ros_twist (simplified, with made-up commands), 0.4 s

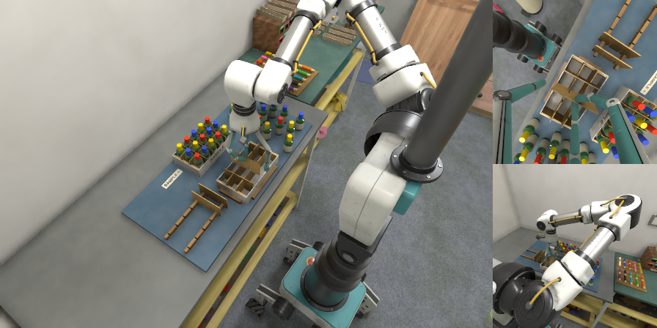R 400 11 944, -1 0 -100, 100 9 -1, 44, tips 0 -74 200, 5 3 198, -5 3 198. Base. Camera 45 449 1666, 38 -47 -80, -78 -62 0

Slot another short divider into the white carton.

twist: {linear: {x: -0.001, y: 0.001, z: -0.056}, angular: {x: 0.00, y: 0.00, z: 0.00}}
gripper: {position: 0.059}
thumb: {thumb_x: 0.000, thumb_y: 0.000, thumb_z: 0.000}
index: {index_x: 0.000, index_y: 0.000, index_z: 0.000}
middle: {middle_x: 0.000, middle_y: 0.000, middle_z: 0.000}
cmd_vel: {linear: {x: 0.000, y: 0.000}, angular: {z: 0.000}}
